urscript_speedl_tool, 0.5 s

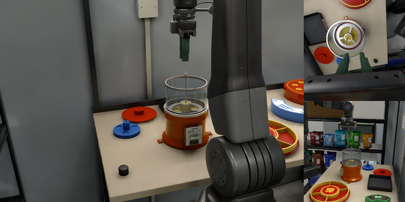R 99 240 957, 0 100 1, 12 1 -99, 26. Camera 1364, -1 38 92, 100 3 0

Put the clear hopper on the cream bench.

speedl(in_tool([0.038, 0.072, 0.116, 0.00, -0.01, -0.16]), a=5)
rq_move(195)
